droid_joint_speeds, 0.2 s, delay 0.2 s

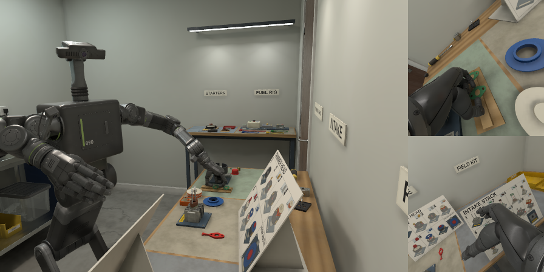R joints 12 97 -13 125 -117 28 -75, 459 -305 1180, 41 71 -57, 86 -50 0, 96, tips 15 -12 123, 21 106 124, 4 106 125, -13 107 122, -28 104 102. L joints 6 73 -30 115 31 -55 64, 399 404 888, 1 -1 -100, -96 -28 0, 16, tips 17 -24 106, 18 -66 107, 6 -44 71, -10 -40 63, -21 -39 57. Torso joints 382. Base. Camera 1015 -747 1420, -50 84 -20, 86 50 -3

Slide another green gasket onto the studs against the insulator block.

[0.00, 0.01, -0.01, 0.00, 0.00, -0.01, 0.00, 0.00, 0.000, 0.000, 0.000, 0.000, 0.000, 0.000, 0.000, 0.000, 0.000, 0.000, 0.000, 0.000, 0.000, 0.000, 0.000, 0.00, 0.03, 0.02, 0.04, 0.03, -0.02, 0.01, 0.88, 0.000, 0.000, 0.000, 0.000, 0.000, 0.000, 0.000, 0.000, -0.009, 0.000, -0.005, -0.006, 0.000, -0.004, -0.006, 0.000, 0.000, 0.000, 0.00]
